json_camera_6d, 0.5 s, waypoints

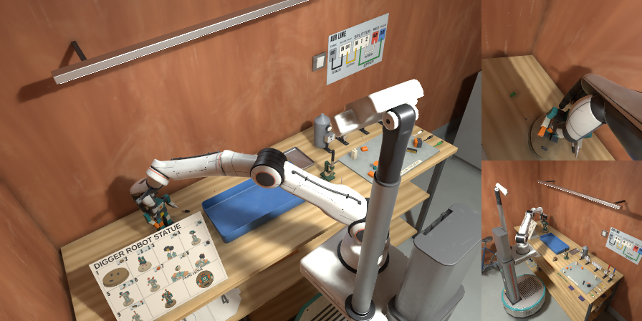R -384 212 1465, 9 77 63, -82 -30 49, 21, tips 22 37 176, 22 96 178, 9 63 94, -14 59 84, -31 57 76. Base. Camera 1251, -12 -75 -65
{"arm": {"position": [-0.384, 0.212, 1.465], "rotation": [-0.564, 0.562, -0.605, -0.821, -0.300, 0.486], "gripper": 0.021, "thumb": [0.022, 0.037, 0.176], "index": [0.022, 0.096, 0.178], "middle": [0.009, 0.063, 0.094], "ring": [-0.014, 0.059, 0.084], "little": [-0.031, 0.057, 0.076]}, "base": [0.000, 0.000, 0.000]}

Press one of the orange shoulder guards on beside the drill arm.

{"arm": {"position": [-0.382, 0.189, 1.447], "rotation": [-0.578, 0.557, -0.596, -0.811, -0.309, 0.497], "gripper": 0.028, "thumb": [0.022, 0.032, 0.176], "index": [0.021, 0.101, 0.178], "middle": [0.009, 0.062, 0.102], "ring": [-0.014, 0.057, 0.093], "little": [-0.031, 0.056, 0.082]}, "base": [0.000, 0.000, 0.000]}
